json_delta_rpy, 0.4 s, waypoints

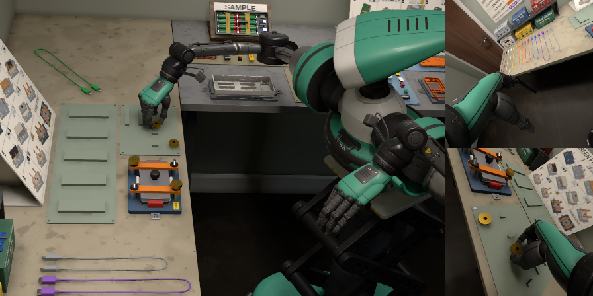R 473 -451 17, -1 -1 -100, 95 30 -1, 13, tips 15 26 124, 16 64 125, 7 43 67, -9 40 59, -21 40 53. L 399 327 258, 0 -1 -100, -100 1 0, 96, tips 15 12 123, 21 -106 124, 4 -106 125, -13 -107 122, -28 -104 102. Base. Camera 1270 1199 1247, -43 -69 -58, -88 47 10

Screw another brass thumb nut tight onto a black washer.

{"right": {"position": {"x": 0.6, "y": -1.3, "z": 108.9}, "rotation": {"roll": 0.0, "pitch": -0.1, "yaw": 0.1}, "grip": 0.00, "thumb": {"thumb_x": 0.8, "thumb_y": 11.8, "thumb_z": -2.7}, "index": {"index_x": 1.6, "index_y": -11.7, "index_z": -3.6}, "middle": {"middle_x": 0.1, "middle_y": 1.0, "middle_z": -4.0}, "ring": {"ring_x": -1.2, "ring_y": 1.7, "ring_z": -3.1}, "little": {"little_x": -0.4, "little_y": 2.1, "little_z": -3.0}}, "left": {"position": {"x": 0.1, "y": 0.1, "z": 0.0}}}
